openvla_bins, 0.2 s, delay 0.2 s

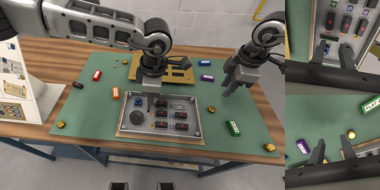R 291 -22 467, 0 60 80, -26 78 -57, 36. L 29 6 445, 1 59 80, -12 80 -59, 31. Base. Head 0 53. Camera 449, 0 -60 -80

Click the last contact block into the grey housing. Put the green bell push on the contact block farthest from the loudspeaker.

132 147 114 127 166 182 83 87 116 137 128 133 134 71 128 128 128 128 128
